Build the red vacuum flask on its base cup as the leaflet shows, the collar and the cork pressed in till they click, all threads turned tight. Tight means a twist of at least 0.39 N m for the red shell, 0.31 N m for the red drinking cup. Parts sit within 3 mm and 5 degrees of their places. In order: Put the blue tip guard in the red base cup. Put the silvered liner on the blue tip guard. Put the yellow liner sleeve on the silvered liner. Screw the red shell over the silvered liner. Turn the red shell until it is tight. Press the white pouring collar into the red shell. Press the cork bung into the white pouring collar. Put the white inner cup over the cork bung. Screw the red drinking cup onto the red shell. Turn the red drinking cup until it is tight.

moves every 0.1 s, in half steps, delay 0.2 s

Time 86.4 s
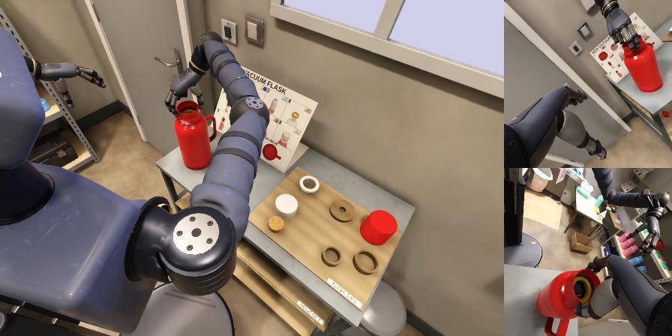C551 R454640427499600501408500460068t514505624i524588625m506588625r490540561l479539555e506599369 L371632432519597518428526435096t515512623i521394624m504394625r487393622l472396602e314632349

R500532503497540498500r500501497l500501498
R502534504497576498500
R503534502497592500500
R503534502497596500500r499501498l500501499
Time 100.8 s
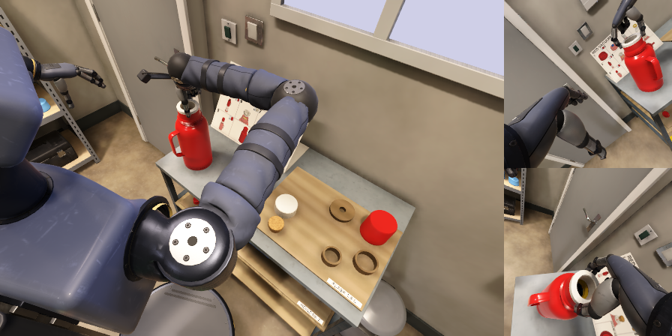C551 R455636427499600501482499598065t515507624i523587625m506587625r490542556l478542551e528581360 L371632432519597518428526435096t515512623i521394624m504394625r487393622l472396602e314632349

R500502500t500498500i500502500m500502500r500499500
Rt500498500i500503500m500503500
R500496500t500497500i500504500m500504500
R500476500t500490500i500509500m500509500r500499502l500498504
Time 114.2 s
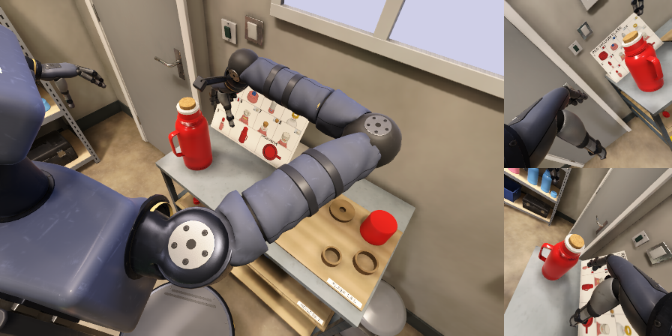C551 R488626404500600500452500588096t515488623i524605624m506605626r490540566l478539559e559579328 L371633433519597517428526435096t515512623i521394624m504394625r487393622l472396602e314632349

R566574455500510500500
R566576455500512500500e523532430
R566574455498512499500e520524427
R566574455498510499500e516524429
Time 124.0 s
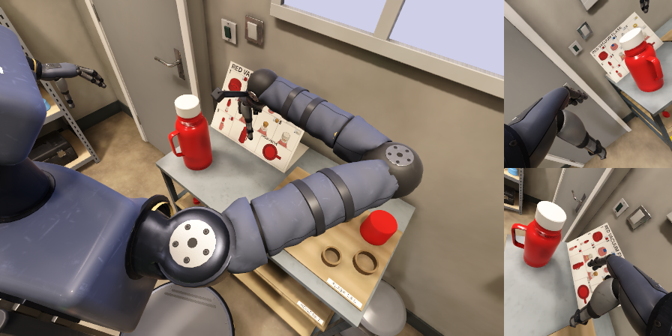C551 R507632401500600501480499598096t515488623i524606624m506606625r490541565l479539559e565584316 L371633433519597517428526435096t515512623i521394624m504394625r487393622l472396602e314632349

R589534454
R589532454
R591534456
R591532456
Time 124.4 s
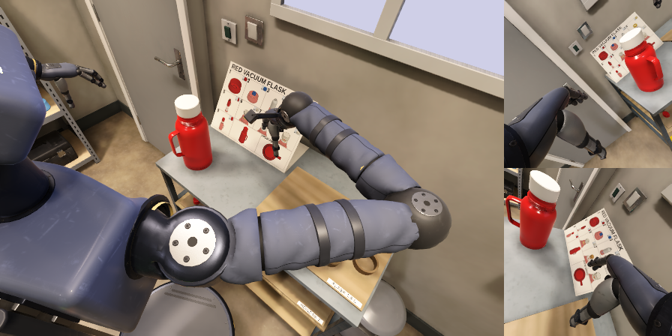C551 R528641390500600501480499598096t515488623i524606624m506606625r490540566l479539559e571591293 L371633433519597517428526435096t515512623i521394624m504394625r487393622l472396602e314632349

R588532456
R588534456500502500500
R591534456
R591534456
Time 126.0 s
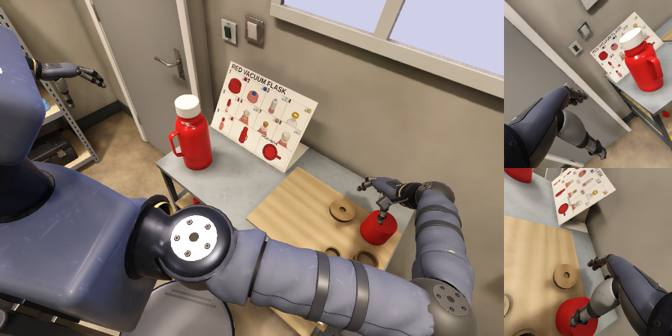C551 R603668353499600501481499598096t515488623i524606624m506606625r490540566l479539559e568597268 L371633433519597517428526435096t515512623i521394624m504394625r487393622l472396602e314632349

R533528482
R516526492
R505516496
hold
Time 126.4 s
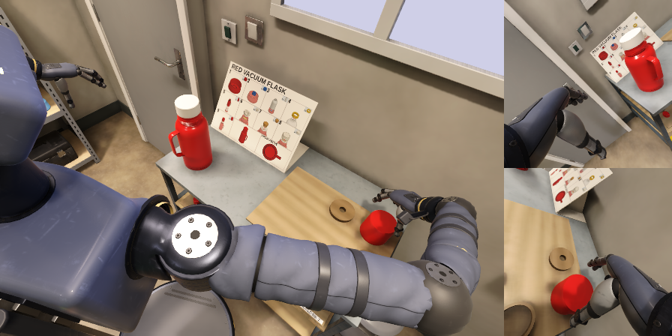C551 R614675348499600500482500598096t515488623i524606624m506606625r490540566l479539559e570597274 L371633433519597517428526435096t515512623i521394624m504394625r487393622l472396602e314632349

hold
hold
hold
hold
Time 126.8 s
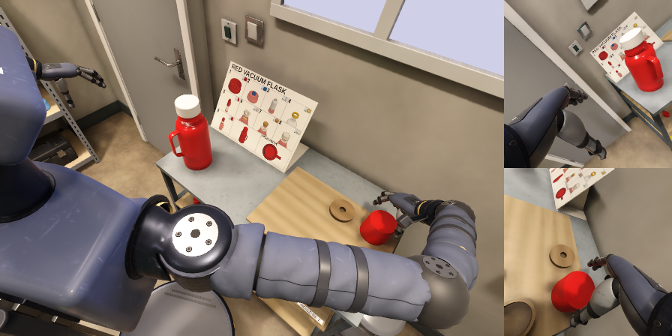C551 R615677347500600500482500598096t515488623i524606624m506606625r490540566l479539559e570597275 L371633433519597517428526435096t515512623i521394624m504394625r487393622l472396602e314632349

hold
R500514500
R498528499
R498532499
R500526500
R500514500
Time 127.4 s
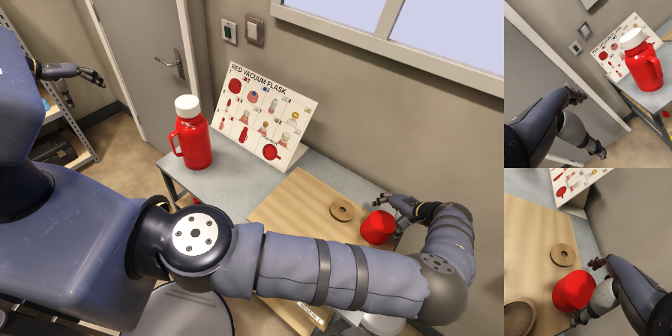C551 R615679347500600500482500598096t515488623i524606624m506606625r490540566l479539559e570598277 L371633433519597517428526435096t515512623i521394624m504394625r487393622l472396602e314632349

hold
hold
hold
hold
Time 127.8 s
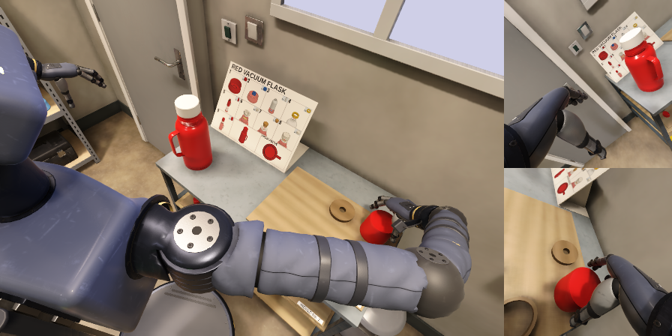C551 R615683347500600500482500598096t515488623i524606624m506606625r490540566l479539559e570598279 L371633433519597517428526435096t515512623i521394624m504394625r487393622l472396602e314632349

Rt500510502i500491502m500495500
hold
Rt500508501i500493501m500495500
R500500500t500504500i500496500m500495500
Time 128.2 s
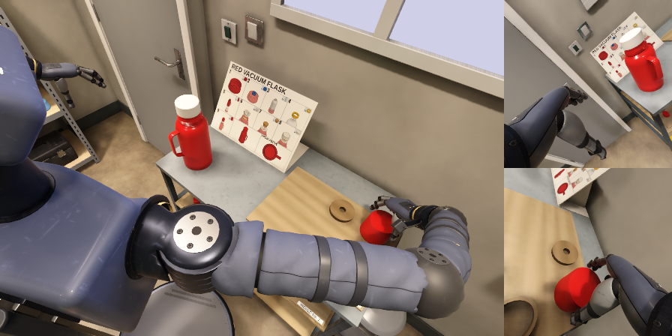C551 R615683347500600500482500598094t515493624i524601625m506604625r490540566l479539559e570598279 L371633433519597517428526435096t515512623i521394624m504394625r487393622l472396602e314632349

Rt500499500i500501500m500495500
Ri500502500m500495500
Rt500501500i499500500m501500500
Rt500512501i499495500m500497500r500500499l500500499
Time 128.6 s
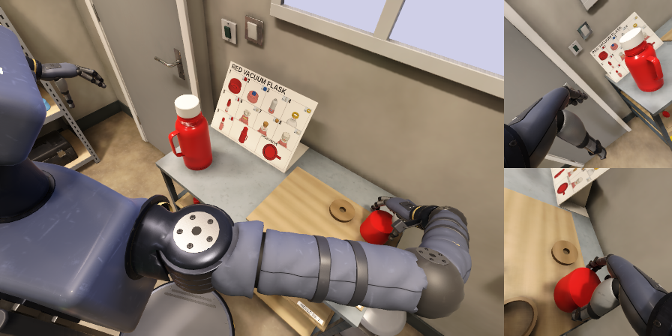C551 R615683347500600500482500598088t515495624i524599626m506598625r490540566l479539559e570598279 L371633433519597517428526435096t515512623i521394624m504394625r487393622l472396602e314632349

Rt500522501i499490501m500492500r500500497l500500497
Rt501529501i500486502m499486500
Rt501527500r500500497l501501497
Ri499485501m500485499r500500497
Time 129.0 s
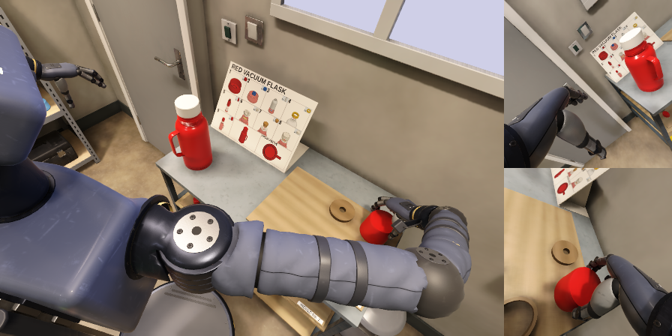C551 R615683347500600500482500598083t515499625i523598625m506598625r490540563l479539557e570598279 L371633433519597517428526435096t515512623i521394624m504394625r487393622l472396602e314632349

Rt501527499l501501498
Ri499485501r500500497l500500498
hold
R500490500r500501497l500500498
R499468502
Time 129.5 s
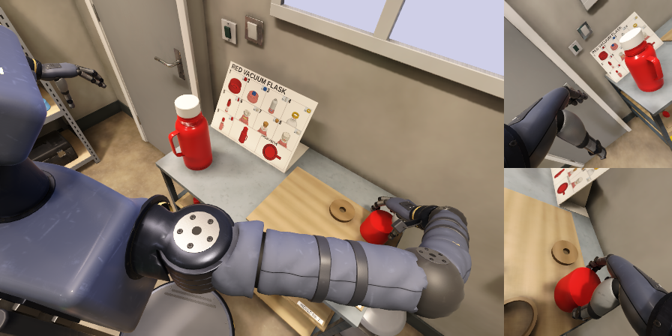C551 R615683347500600500482500598083t515499624i524597625m506597625r490540560l479540554e570598279 L371633433519597517428526435096t515512623i521394624m504394625r487393622l472396602e314632349

R492442504500498500500
R474422511500494500500r500501499l500501498
R454418521500488500500
R432432534500482500500
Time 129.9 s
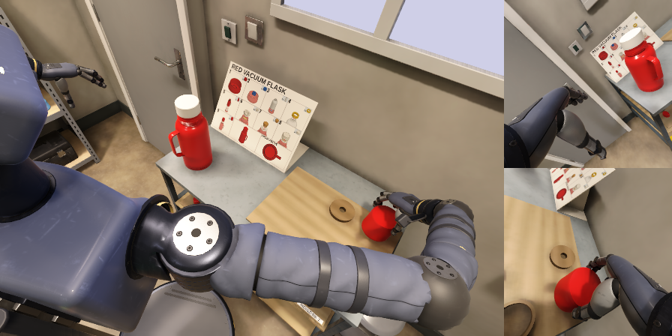C551 R613672348500600500480500598083t515499624i524597625m506597625r490541557l478541552e569597272 L371633433519597517428526435096t515512623i521394624m504394625r487393622l472396602e314632349

R417446540500480500500m500486500r500501499
R411452546500478500500
R411452546499478502500
R411452546499476502500
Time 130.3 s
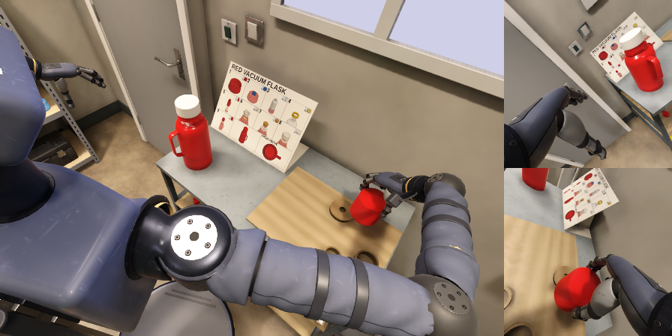C551 R596659356501600500466500594083t515499624i524597625m506597625r490542556l478541551e568597268 L371633433519597517428526435096t515512623i521394624m504394625r487393622l472396602e314632349

R412452544502478501500
R412452544502478501500
R411452546499478502500
R411452546499478502500
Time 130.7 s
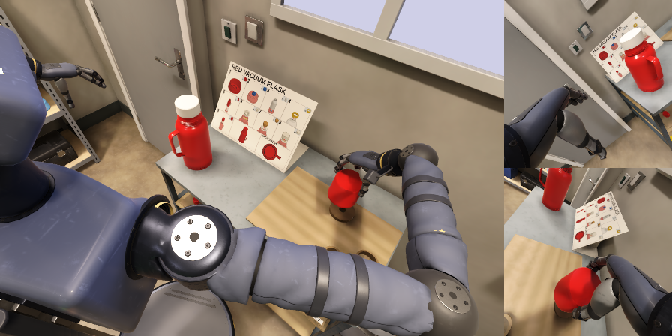C551 R580650365500600500453500588083t515499624i524597625m506597625r490542556l478541551e569596270 L371633433519597517428526435096t515512623i521394624m504394625r487393622l472396602e314632349

R411452546502478501500
R412452544502478501500
R412454544500478500500
R412454544500478500500e500478563
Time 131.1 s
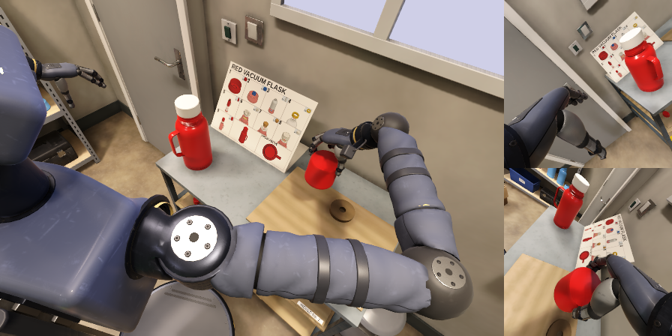C551 R558639376500600500437500578083t515499624i524597625m506597625r490542556l478541551e570594280 L371633433519597517428526435096t515512623i521394624m504394625r487393622l472396602e314632349

R412452544500476500500
R412450544500476500500
R412454544499478502500
R412452544500478503500
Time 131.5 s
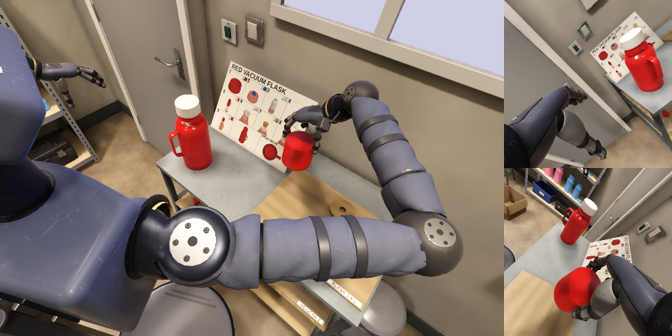C551 R541630384501600500426500567083t515499624i524597625m506597625r490542556l478541551e571591290 L371633433519597517428526435096t515512623i521394624m504394625r487393622l472396602e314632349

R411452546502478501500e484470575
R412452544500478500500e477466580
R412452544500478500500e472468581
R409452544500478500500e465470584
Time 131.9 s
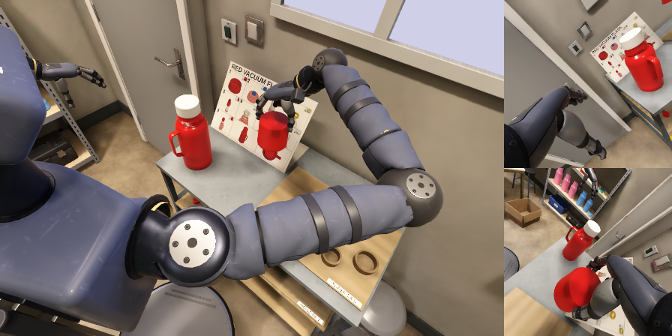C551 R520618395500600500415500552083t515499624i524597625m506597625r490542556l478541551e567583311 L371633433519597517428526435096t515512623i521394624m504394625r487393622l472396602e314632349

R411452546500478500500e459470582
R412452544502480501500e453470580
R412454544502480501500e446472579
R409458544500478500500e437470578
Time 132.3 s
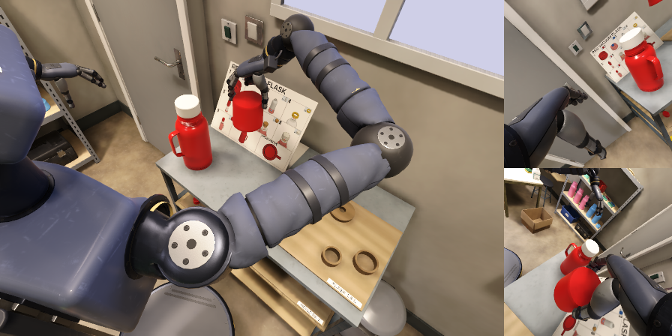C551 R501608404500600500407500538083t515499624i524597625m506597625r490542556l478541551e558577329 L371633433519597517428526435096t515512623i521394624m504394625r487393622l472396602e314632349

R408462546500476500500
R409470544500474500500
R411478546502470501500
R412488544502466501500
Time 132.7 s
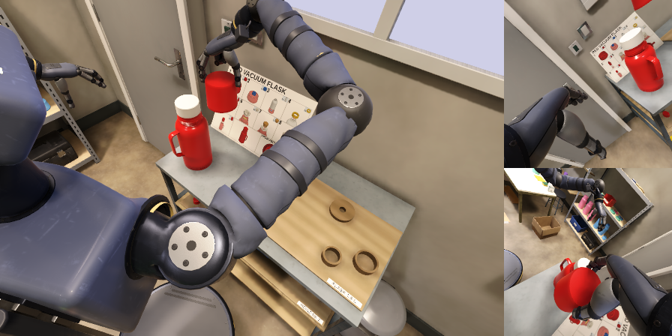C551 R481600414500600499402500521083t515499624i524597625m506597625r490542556l478541551e543572346 L371633433519597517428526435096t515512623i521394624m504394625r487393622l472396602e314632349

R416496542500464500500e398498566
R420506540500464500500e391498558
R432516534501470498500
R450532523501480498500
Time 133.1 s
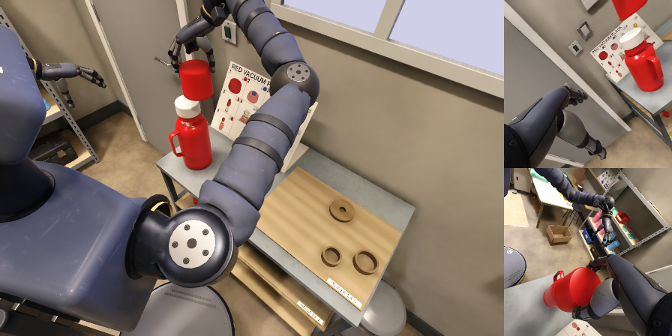C551 R463599423500600500400500495083t515499624i524597625m506597625r490542556l478541551e521571361 L371633433519597517428526435096t515512623i521394624m504394625r487393622l472396602e314632349

R472538514502488501500
R491538506
R500528500
R503514500
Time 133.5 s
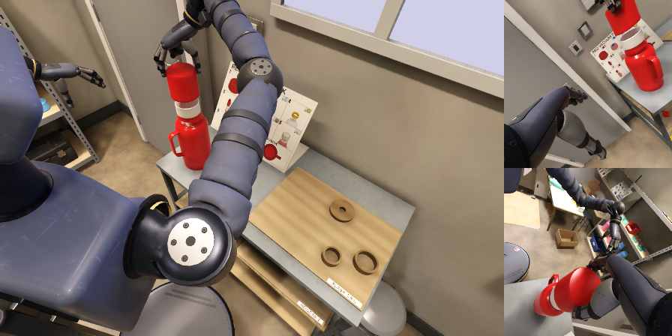C551 R455605427500600500401500484083t515499624i524597625m506597625r490542556l478541551e511574365 L371633433519597517428526435096t515512623i521394624m504394625r487393622l472396602e314632349

hold
hold
hold
R501516498500496500500
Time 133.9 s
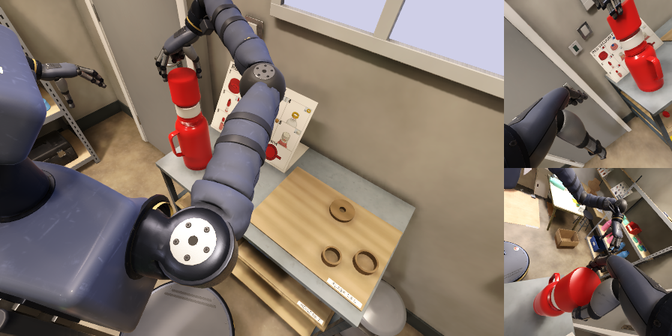C551 R455608427500600500401500484083t515499624i524597625m506597625r490542556l478541551e512577366 L371633433519597517428526435096t515512623i521394624m504394625r487393622l472396602e314632349

R501532498500492500500
R500540500500488500500
R498540499500486500500e491518508
R498540499500484500500e487512508
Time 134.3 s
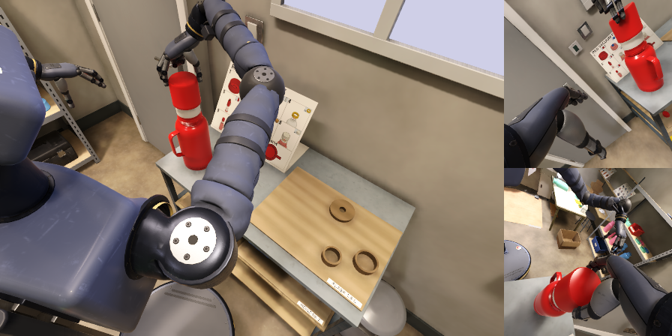C551 R455614427500600500402500479083t515499624i524597625m506597625r490542556l478541551e512580366 L371633433519597517428526435096t515512623i521394624m504394625r487393622l472396602e314632349

R498540499500482500500e484518508
R501540498500482500500e484522508
R501540498500484500500
R500534500500486500500
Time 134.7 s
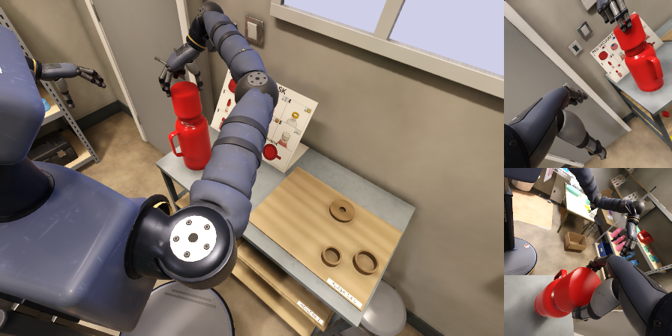C551 R455622427499600500405500468083t515499624i524597625m506597625r490542556l478541551e509583367 L371632433519597517428526435096t515512623i521394624m504394625r487393622l472396602e314632349

R500526500500490500500
R500514500501494498500
hold
hold
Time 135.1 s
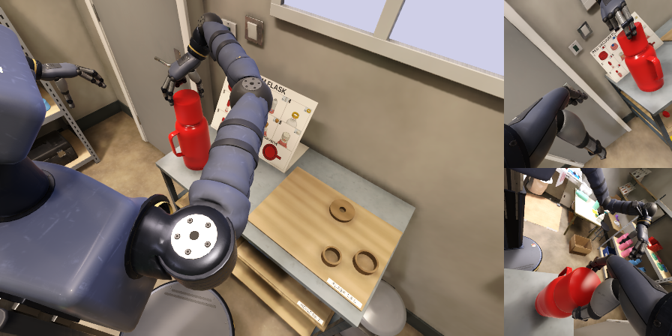C551 R455628427499600500408500460083t515499624i524596625m506597625r490542556l478541551e507587369 L371633433519597517428526435096t515512623i521394624m504394625r487393622l472396602e314632349

hold
R500504500498506499500
R500506500498540499500
R501508498500576500500
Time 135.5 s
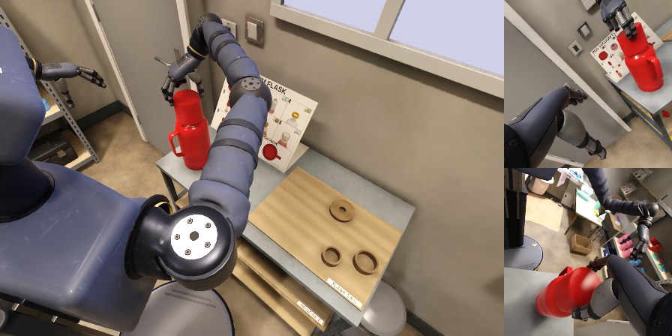C551 R455628427500600500409500460083t515499624i524596625m506597625r490542556l478541551e506587369 L371633433519597517428526435096t515512623i521394624m504394625r487393622l472396602e314632349

R504510498500594500500
R504510498500596500500
R500510500500596500500
R500512500500598500500
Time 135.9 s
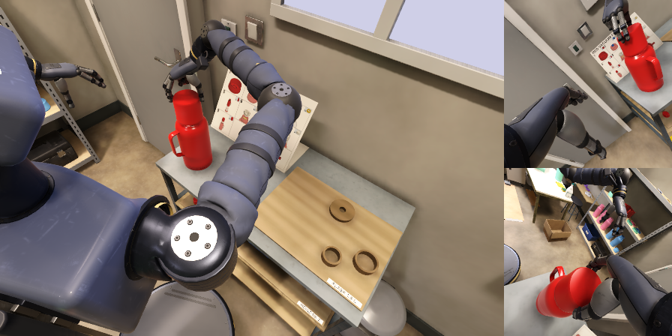C551 R455628426500600500402500521083t514499624i524597625m507597625r490542556l478541551e525585362 L371632433519597517428526435096t515512623i521394624m504394625r487393622l472396602e314632349

R501512498500598500500
R501512498500598500500
R501512498500596500500t504527500r499501500
R500512497498596499500
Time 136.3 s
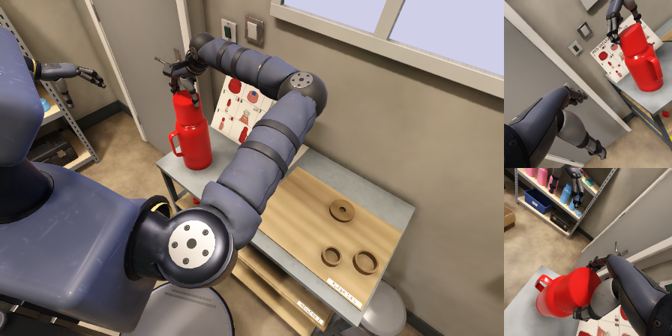C551 R455629426500600500439500580083t514499624i524596625m507597625r490542556l478541551e530571356 L371632433519597517428526435096t515512623i521394624m504394625r487393622l472396602e314632349

R501512498497598500500
R500514500500598500500
R501514498500598500500
R501512498498598499500
